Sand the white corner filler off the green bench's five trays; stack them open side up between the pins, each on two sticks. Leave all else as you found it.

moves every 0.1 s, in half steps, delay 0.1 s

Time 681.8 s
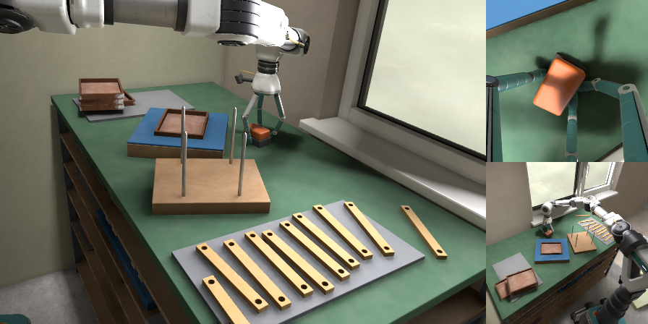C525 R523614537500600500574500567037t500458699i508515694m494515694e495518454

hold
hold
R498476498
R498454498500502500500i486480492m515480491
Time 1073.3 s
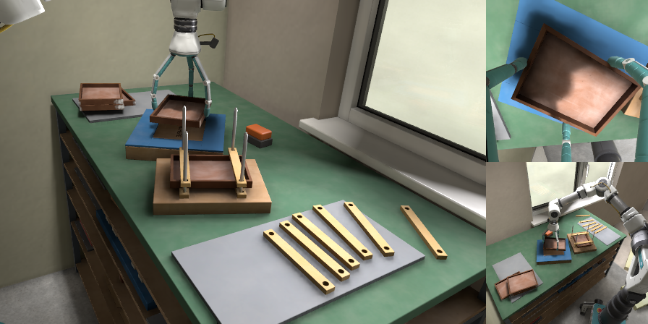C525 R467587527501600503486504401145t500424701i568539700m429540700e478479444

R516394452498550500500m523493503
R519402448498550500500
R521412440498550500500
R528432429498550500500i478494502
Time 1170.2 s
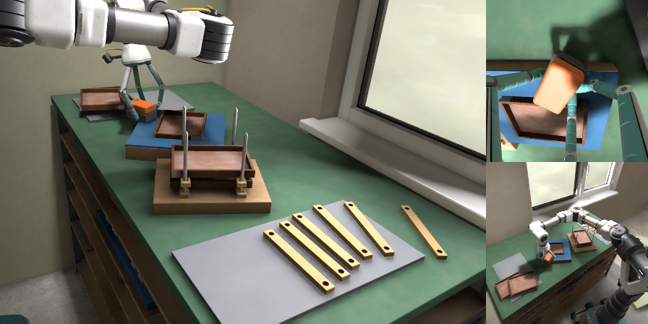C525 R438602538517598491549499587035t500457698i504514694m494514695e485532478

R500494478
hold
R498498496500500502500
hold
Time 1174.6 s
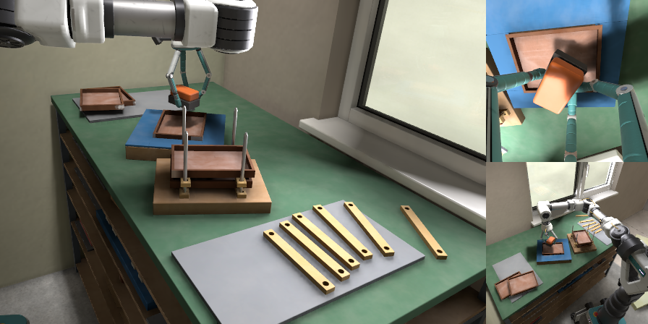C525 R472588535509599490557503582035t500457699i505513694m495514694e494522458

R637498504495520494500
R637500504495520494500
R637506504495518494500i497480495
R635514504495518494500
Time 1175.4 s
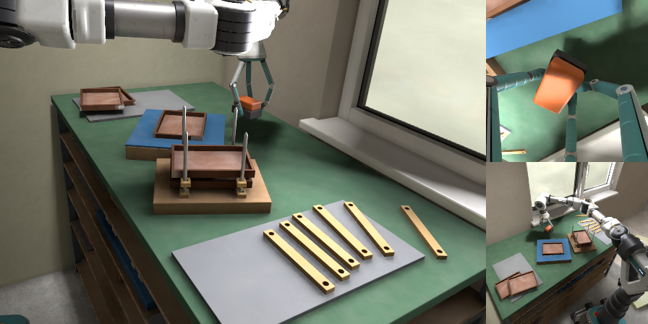C525 R517594536510598482574505568035t500457699i505513694m495514694e493523459

R548596500500508496500
R522590498e490524527
R506570497
R500548496
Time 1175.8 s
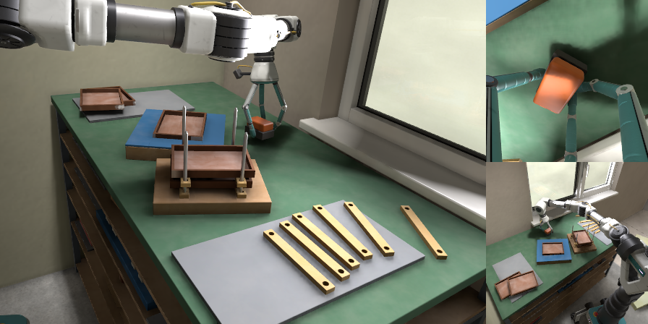C525 R525610536510598480577505564035t500457699i505513694m495514694e492527464

R498526496
R498512496500500500500
hold
R498498498
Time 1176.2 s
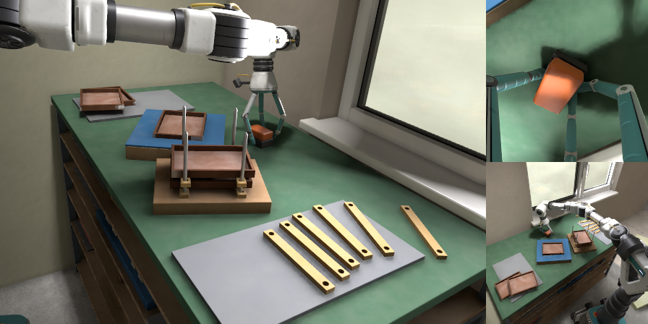C525 R526615536511598481577504564035t500457698i505513694m495514694e491528465

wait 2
R496498496t500520497i497493498m503490498
Rt500501500i500500501m500500501
Rt500499500i501500500m499500500
R496496496t500498500i502499500m498500500
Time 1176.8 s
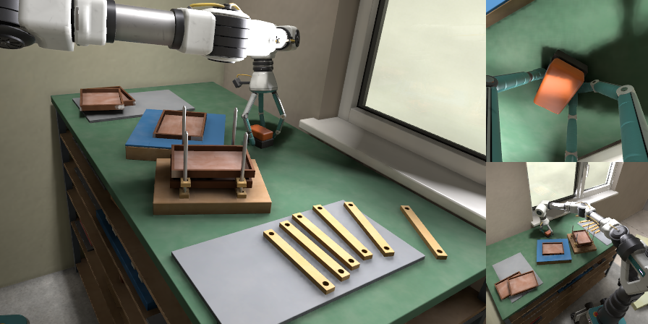C525 R525615536511598481577504564038t500456699i505515695m494515695e491528465

R496494496t500498500i502500499m498500499
R498492496t500498500i503500500m497500500
R498486498t500491501i518505503m482504503
R498478498t500487501i530509505m471509504
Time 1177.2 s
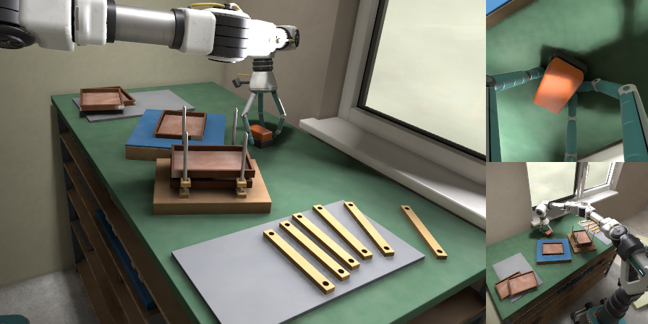C525 R525615536511598481577504564042t500453699i508515694m491516695e491528465

R498468498t500486500i531510504m470510503
R498462496t500493500i528509503m480507502
R498468498t500499500m490503501
Rt500503500i504501500
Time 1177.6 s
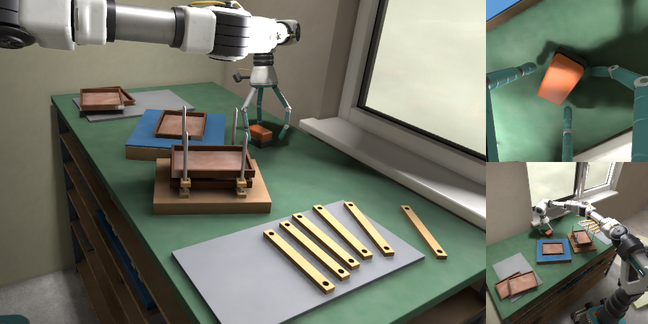C525 R525610536511598481577504564097t500438699i545527700m458526699e492527464

Rt500504500m498500500
Rt500504500
R498496496t500504500
Rt500504500
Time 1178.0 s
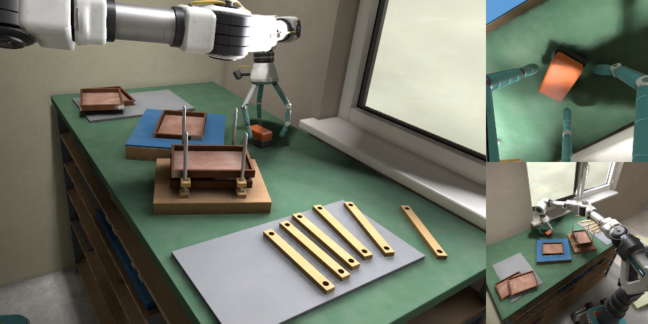C525 R525609536511598481577504564095t500444699i546527699m455526700e492527464

R498486496t500495500i506504500m493504500
R498468496t500488500i511506500m488507500
R494446497502506500500t500483500i515508500m484509500
R486426497502514500500t500483500i515509500m485509500
R476428496502526500500t500483500i515509500m485509500
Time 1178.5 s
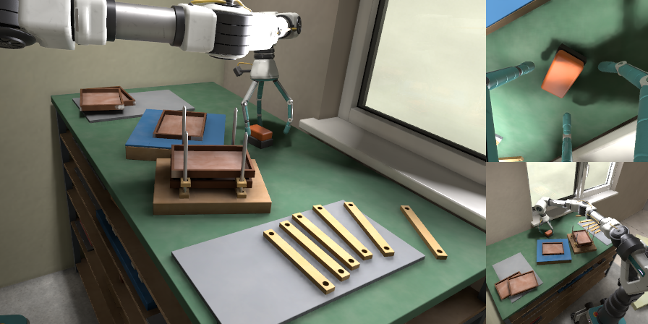C525 R525605536511598481577504564120t500433699i557533700m443533700e492526463

R465446495504536502500t500484500i515509500m485508500
R459466494504544502500t500484500i514508500m485508500
R455478492504548502500t500491500i509505500
R455482492504550500500t500496500
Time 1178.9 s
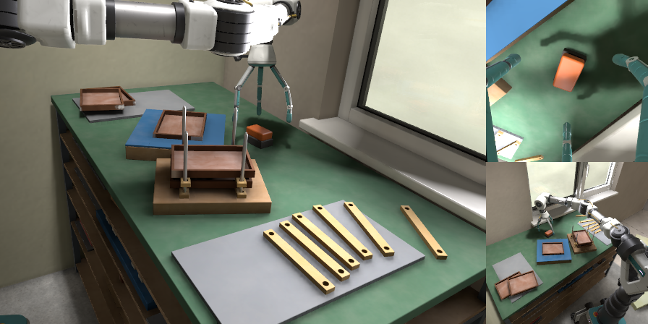C525 R521596536507598481587503549167t500410700i577545700m422545700e493524462

R453484494504550500500
R455486494504550500500
R453486492504550500500
R453488492506550497500
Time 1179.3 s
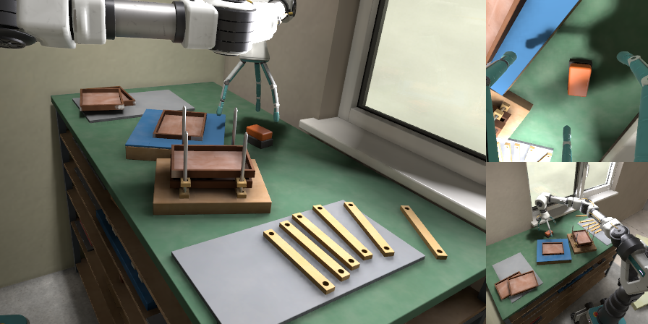C525 R513593535502598482597502522175t500406700i581547700m418547700e494523459

R453488492506550497500
R453490492504550498500
R453490492504550498500
R451492494504548498500
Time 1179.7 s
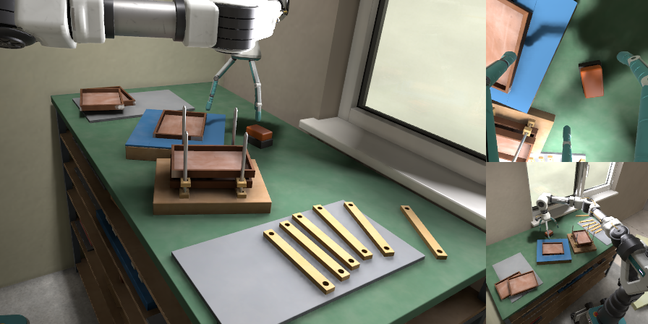C525 R505592534499599485600500494175t500406700i581547700m418547700e495521456

R451492492504548496500
R451492492504550496500
R451492492504550496500
R451490492504550498500
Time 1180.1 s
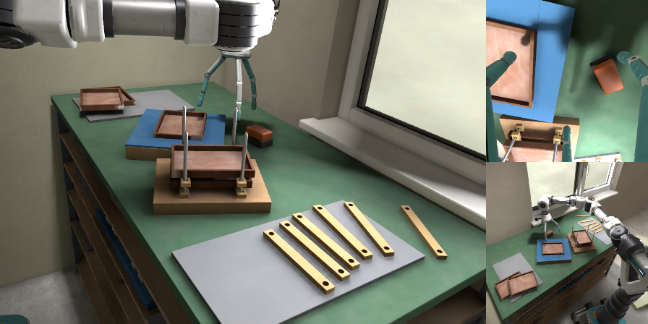C525 R498591534497599488594498467175t500406700i581547700m418547700e495520453

R453490492504550498500
R451490492504550498500
R451492494504550496500
R451492494504550496500
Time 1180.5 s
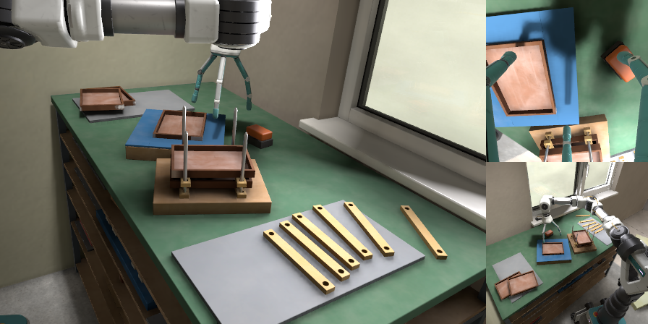C525 R490590533496599491581498441175t500406700i581547700m418547700e496518450

R451492492504548496500
R451492492504548496500
R451492492504550496500
R451492492504550496500
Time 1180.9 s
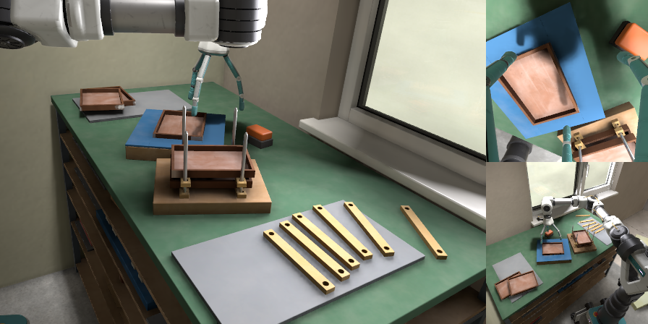C525 R482589533497600494561497421175t500406700i581547700m418547700e496517448

R451492492504550498500
R451492492504550498500
R451492492504550498500
R451492492504548496500
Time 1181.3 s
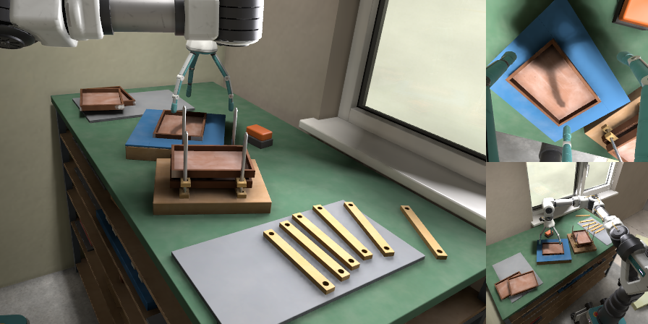C525 R475589532498600497537498407175t500406700i581547700m418547700e496516447

R453492494504546496500
R459492494504540496500
R469492495502532498500
R480494496502520498500
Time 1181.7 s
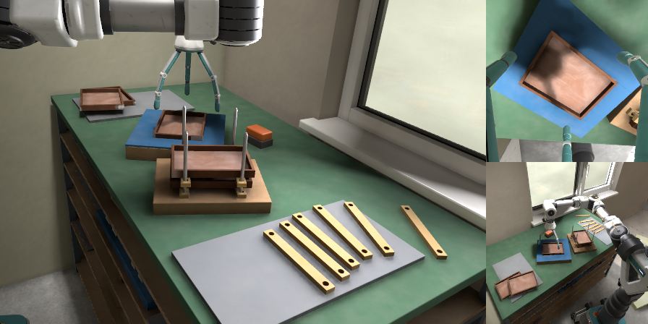C525 R467588532500600499511499401175t500406700i581547700m418547700e496516448

R488496497
R494498499500504500500
hold
hold
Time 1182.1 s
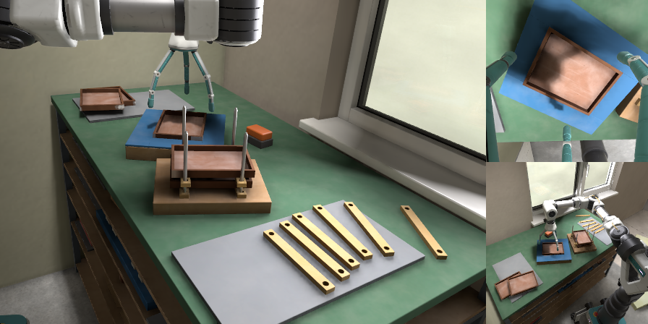C525 R465587531501600500502500400175t500406700i581547700m418547700e496517448

R498516496502500500500
R495536494504500502500
R495558492506500501500
R495568494
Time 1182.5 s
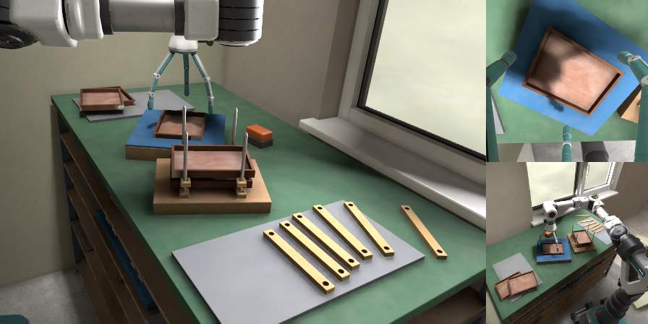C525 R465590531500600500502500400175t500406700i581547700m418547700e496516447

R498564496504502500500
R498548498
R498528498502500500500
hold
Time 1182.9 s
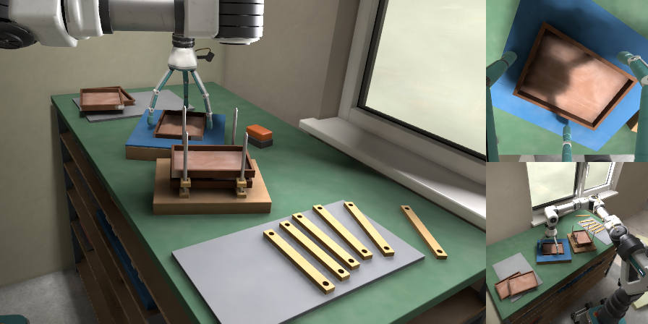C525 R465601531500600503501503400175t500406700i581547700m418547700e497516446

R498502498
hold
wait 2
Rt500506500i496497500m504498500
Rt500511500i491495500m509495500
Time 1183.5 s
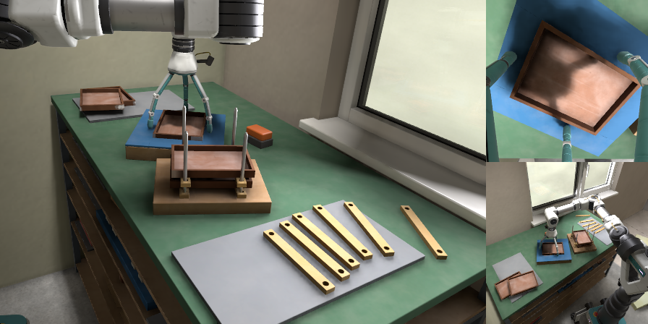C525 R465602531500600503501503400175t500406700i581547700m418547700e497516446

Rt500512500i490495500m509495500
Rt500511500i491495500m509495500
Rt500511500i491495500m509495500
Rt500501500i499499500m501500500
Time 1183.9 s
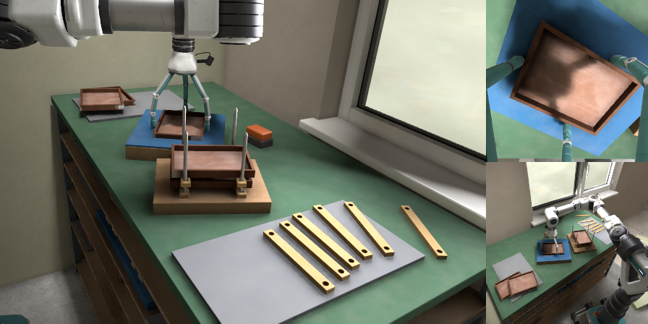C525 R465602531500600503501503400150t500420699i571541700m429541700e497516446

Rt500505501i492496502m508496502
Rt500511502i484492503m516492503
Rt500515502i479490503m520490503
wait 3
R498478496i480492503
R498460496500498500500
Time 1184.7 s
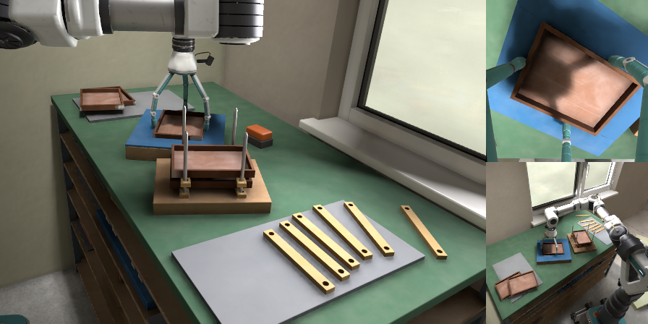C525 R465602531500600503501503400146t500422700i570539700m430539700e496516447

R497456494500486500500e503504494
R497464492500472500500t500511502m521494503e501504492
R497478494500460500500t500508501i479493502m522494503
R499488494500454498500
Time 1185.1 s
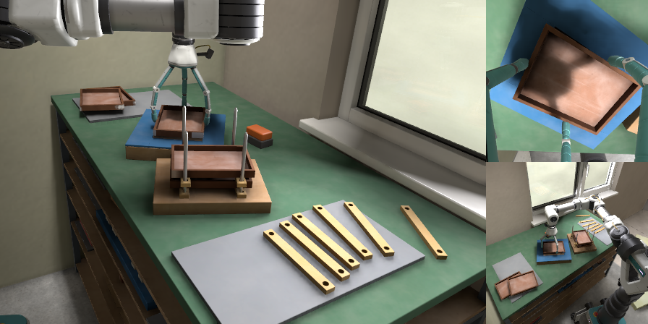C525 R464597531499600503508503400142t500427700i569539700m430538700e497516445

R499494492498452498500t500507501i477493503m523493503
R499494492500450500500
R497496492500450500500i478494502m522494503
R497496494500450500500i478494502
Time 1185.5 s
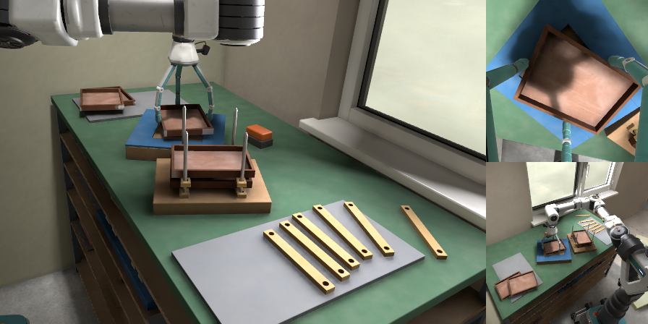C525 R465596530499600503534503406142t500427701i569539700m430539700e497516445

R497496492500450500500t500506501m523494503
R497496492500452500500
R499496492500452500500i478494503m523495503
R499496494500450498500t500505500i478495502
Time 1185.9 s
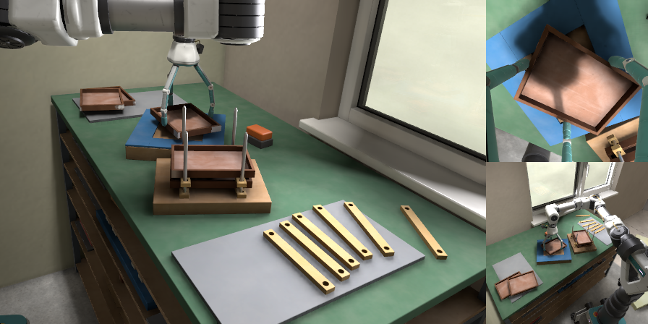C525 R464596529498600502559503419143t500428701i569540700m430540700e497516444

R497496494500450498500
R497496494500450498500
R497496492500452500500t500504501
R499496492500452500500t500503501i477495503
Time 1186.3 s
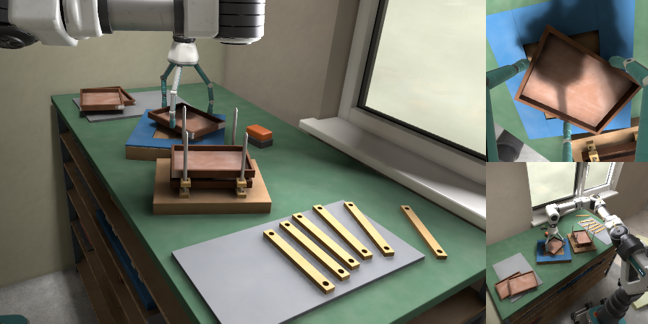C525 R464596529498600502580502439143t500428700i569541700m430541700e497515444

R499496494500452500500m523495503
R497496494500450500500i477495502
R497496494500450500500t500503500
R497496492500450498500t500502500
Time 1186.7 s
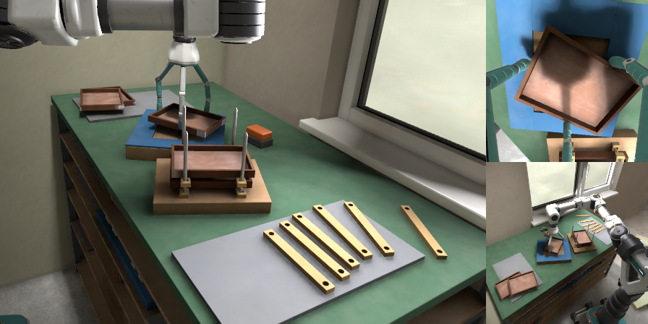C525 R465596528498600501593502464143t500428701i569541700m430541700e497515443

R497496492500452498500i477496502m523496502
R497496492500452498500
R497496492500450500500
R499496492500450500500i477495502
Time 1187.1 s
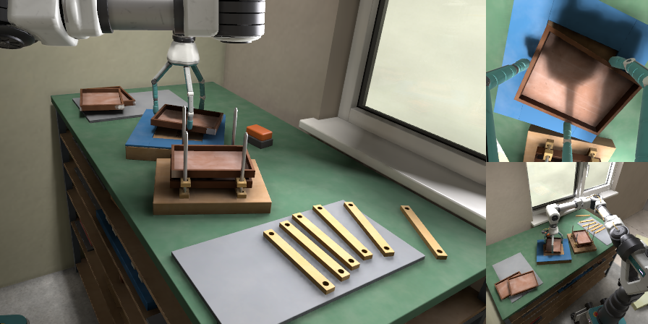C525 R464596527498600501600502491143t500428701i569541700m430541700e497515443

R497496492500450500500
R497496492500452500500
R497496492500452500500
R497496494500452498500
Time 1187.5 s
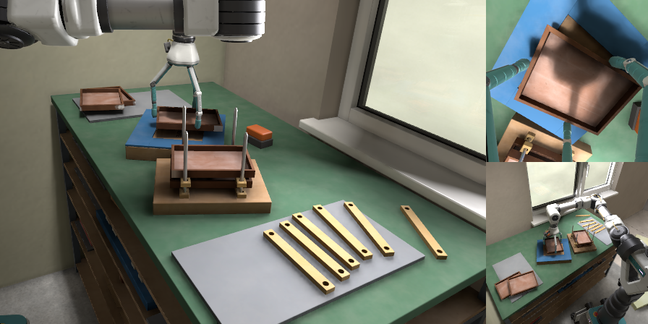C525 R464596526498600500598502520143t500428701i569541700m430541700e497514443

R497496494500450498500
R497496494500450498500
R497496492500450500500
R499496492500450500500
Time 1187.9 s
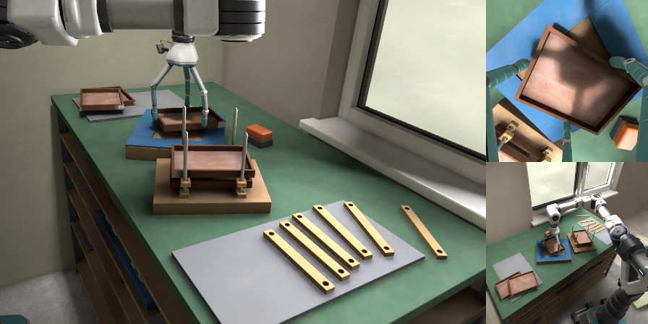C525 R464596525499600499588501547143t500428701i569541700m430541700e497514443

R499496492502452500500e501504492
R497496492502452500500
R497496492502452500500
R497496492500450500500
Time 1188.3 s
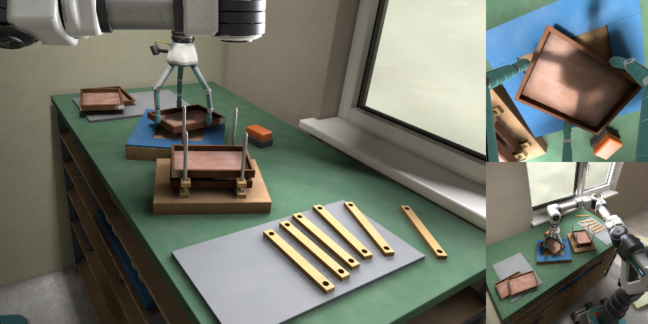C525 R464596524499600500572501569143t500428701i569541700m430541700e497514442

R497496492500450500500
R497496494500450500500
R497496492500452498500
R497496492500452498500
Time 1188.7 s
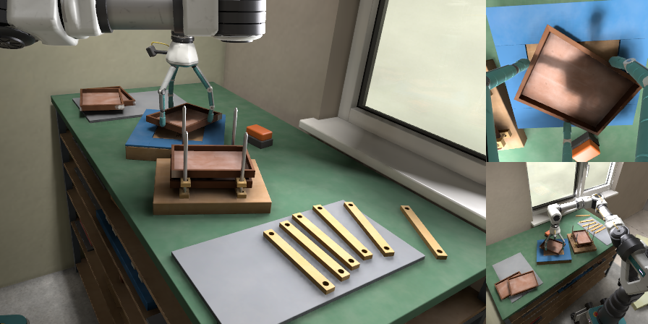C525 R464596523499600500549501587143t500428701i569541700m430541700e497514441

R497496492502450498500
R499496494502450500500
R499496494502452500500
R499496494500458500500
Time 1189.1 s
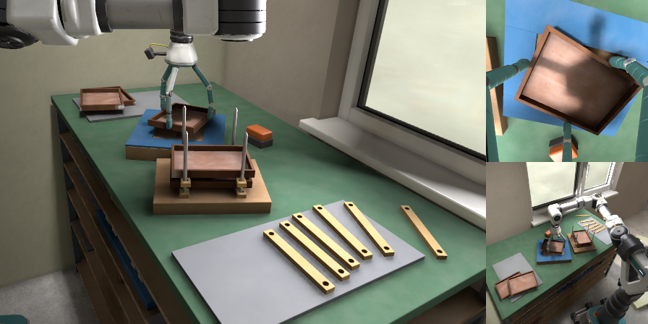C525 R464596523500600500523500597143t500428701i569541700m430541700e497513440

R497496494500466500500
R497496494500474500500
hold
hold
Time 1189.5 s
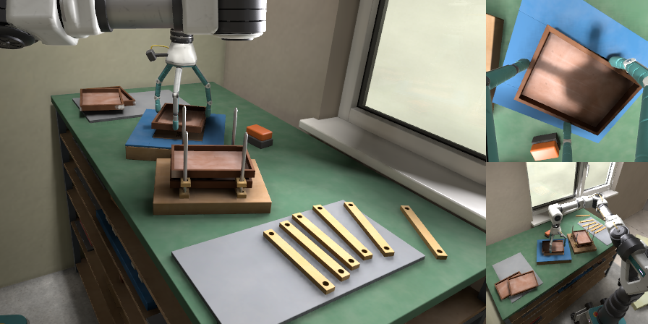C525 R464596522500600500502500600143t500428701i569541700m430541700e497513440

hold
hold
R498506500506500495500
R498514502509498491500
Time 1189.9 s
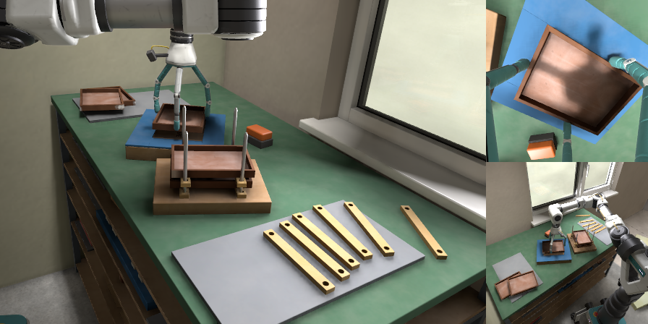C525 R464596522500600500499500600143t500428701i569541700m430541700e497513439

R498522502511498491500
R496524500
R496520498506500495500
R494514497
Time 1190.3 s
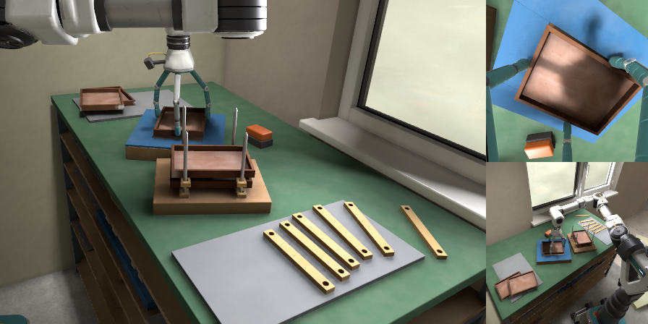C525 R465600523504600505498495600143t500428701i569541700m430541700e497512439

R493508493
R491502491
R493498491
R493498493500500502500
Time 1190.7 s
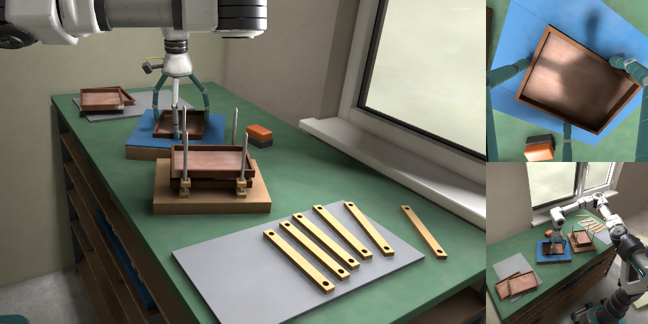C525 R464601522505600506498494600143t500428701i569541700m430541700e497512438

Rm524495503
R495500494i477494502
R498500496500500502500
R500500496
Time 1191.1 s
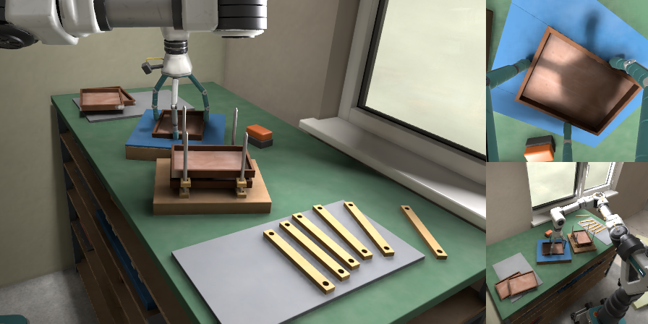C525 R464602522504600506498494600143t500429701i568542700m429542700e497512438

R502500496500500504500t499501500
R502500496t499501500
R502500496t499501500
R502500498500498502500t499501500
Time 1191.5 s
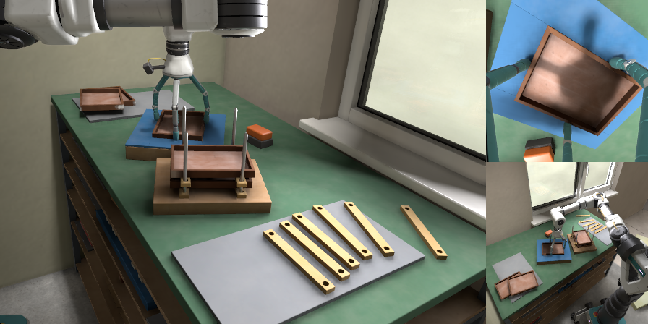C525 R464602522502600506498494600143t500429701i568542700m429542700e497511437

R500500498t499501500i478493503
Rt499501500
R500500496500500500500
Ri477492503
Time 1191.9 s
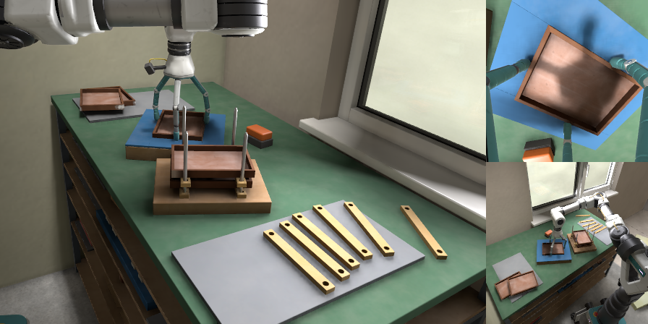C525 R464602522501600506498494600144t500429700i569543700m429542700e497511437

Rt499501501
R498498498t499501501
Rt499501500i477493503
R498498498t499500500
R498496496t499501500i477492503
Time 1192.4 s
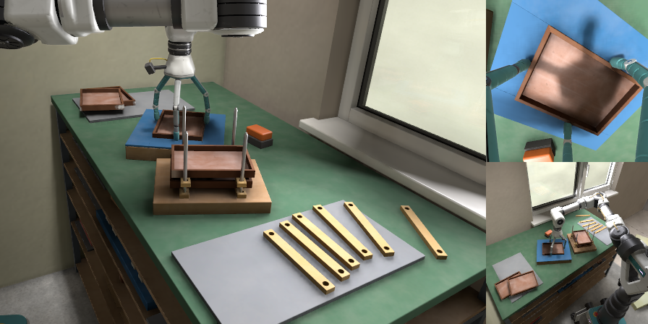C525 R464602522501600505498495600144t500429701i569542700m429542700e497511437

Rt499501500
Rt499501500
Rt499501500
Rt499501500
Rt499501500
Rt499500500i483494502m518496502
Ri494498501m506499501
Ri501500500m499500500
Rt500499500i501501500m499501500
Rt500497500i501501500m499501500
Rt500496500i502501500m499501500
Rt500492500i505502500m495503500
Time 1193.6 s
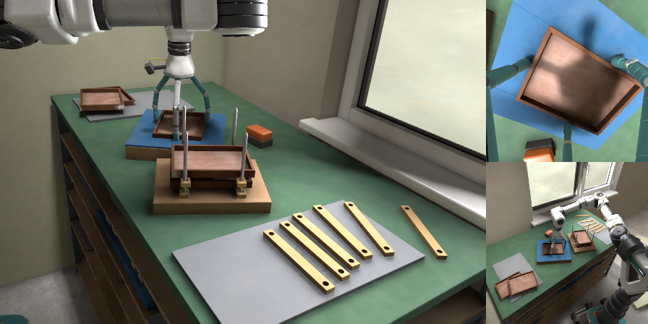C525 R464602522501600506498494600148t500427701i571544700m427543700e497511437

Rt500485499i509504500m491504500
Rt500487499i506502500m493503500
Rt500492499i502499500m498500500
Rt500497500i499498500m502498500
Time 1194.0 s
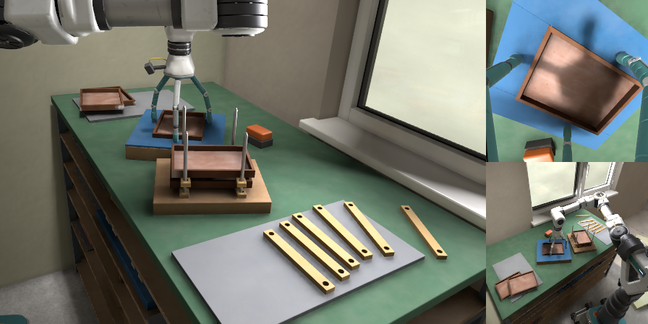C525 R464602522501600506498494600170t500412700i580547700m419548700e497511437

Rm503498500
R498498498
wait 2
R498478498t500504500i495497500m504498500
R504458500500502500500t500510500i491494500m509495500
R527444506500512500500t500511500i490494500m509494500
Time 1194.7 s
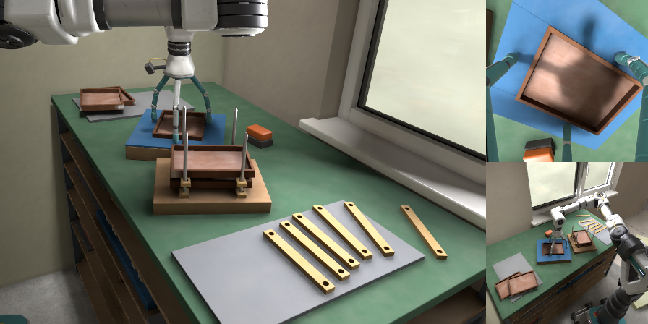C525 R464602522501600506498494600166t500410700i577545700m423545700e497511437

R555446513498524500500t500510500i490495500m509495500e501500490
R584460523498536500500t500510500i490495500m509495500e501506494
R605478527496544502500t500510500i490494500m509495500
R615490530496548502500t500510500i490494500m509495500
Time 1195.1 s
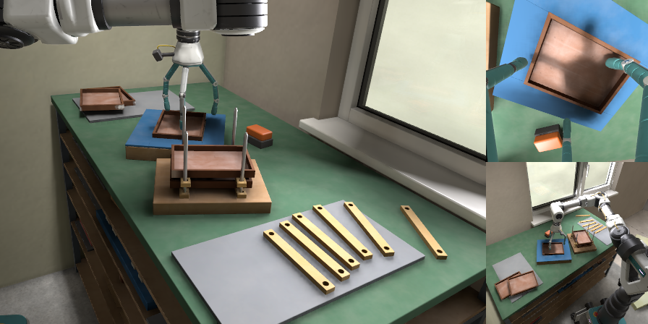C525 R472594524501600505509495599136t500425700i563537700m436537700e497511435

R619496529498550502500t500510500i490494500m509495500
R619498529498550500500t500510500i490494500m509495500
R619500529498550500500t500510500i496498500m510494500
R619502529498550500500t500509500i496498500m504498500
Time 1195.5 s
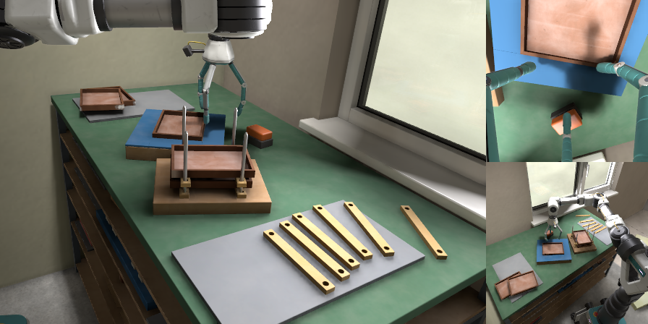C525 R491593529501600503536497593107t500439700i550529700m447531700e497512438

R617506530498550500500t500504500i497498500m504498500
R613510528498548500500
R605512525498546500500t500505499i492495499m510494499
R584512519498536498500t500501500i498499500m501499500
